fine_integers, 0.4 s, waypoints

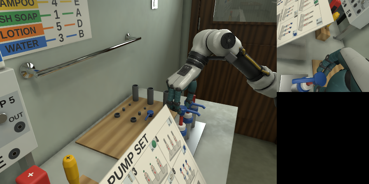R 427 -230 195, 0 0 -100, 70 71 0, 24, tips 14 24 124, 24 64 125, 7 63 125, -10 42 56, -22 42 51. Base. Camera 423 332 515, 23 -87 -43, -97 -24 -3
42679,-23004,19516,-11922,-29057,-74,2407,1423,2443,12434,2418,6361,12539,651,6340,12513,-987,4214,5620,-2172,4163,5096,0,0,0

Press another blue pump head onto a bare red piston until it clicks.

42570,-22972,19325,-12033,-28993,47,921,1669,4631,11810,2208,5152,12147,566,5287,12033,-1036,4163,5681,-2102,4087,5151,1,2,-5
